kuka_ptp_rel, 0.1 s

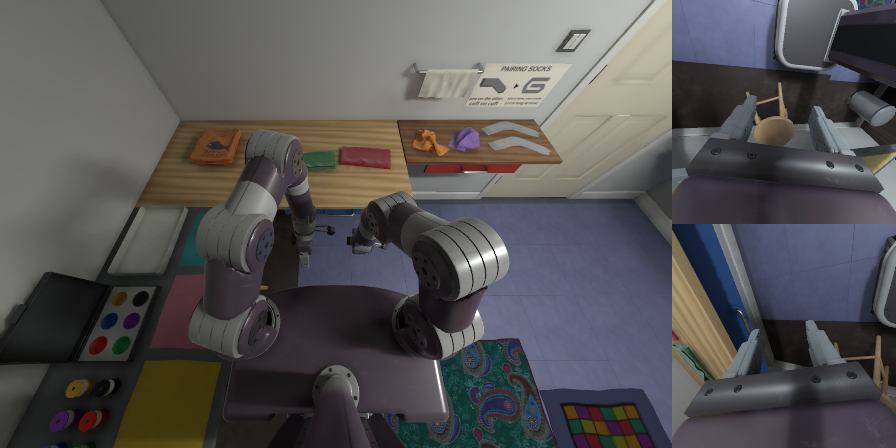R joints -22 24 89 58 -148 20 80, 415 -87 812, 46 0 -89, -89 1 -46, 60. L joints -16 45 25 106 2 17 102, 324 110 870, -22 5 -97, -97 4 22, 74. Torso joints 796. Base. Head 0 60. Camera 9 0 1658, 50 0 -87, 0 -100 0

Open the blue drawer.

R: PTP_REL {A1 -0.97, A2 3.27, A3 -0.78, A4 -1.38, A5 -0.39, A6 4.24, A7 1.52}
R: GRIP(55.6)
L: PTP_REL {A1 -0.03, A2 0.62, A3 -1.24, A4 0.85, A5 0.02, A6 -0.23, A7 0.01}
